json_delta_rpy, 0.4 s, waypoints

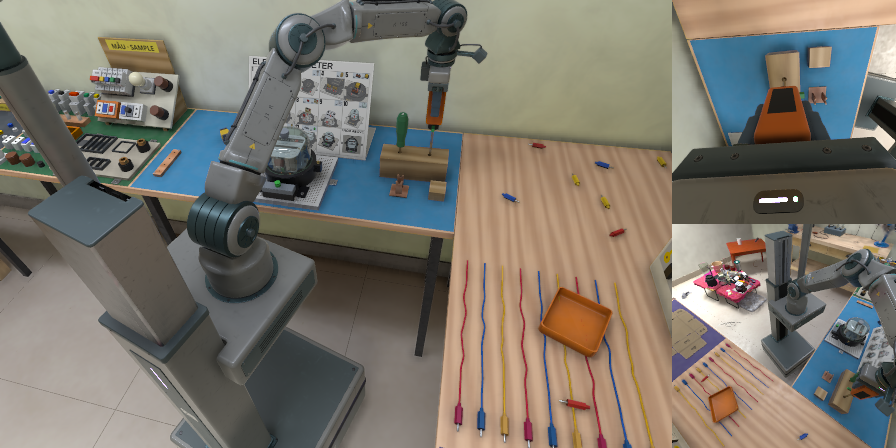R 641 -223 225, 1 0 -100, -96 -29 0, 42. Base. Camera -325 -519 824, 58 38 -72, 50 -87 -6

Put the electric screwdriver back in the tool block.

{"arm": {"position": {"x": 0.0, "y": 0.2, "z": -32.8}, "grip": 0.29}, "base": {"forward": 0.2, "left": 0.0, "turn_left": 0.0}}
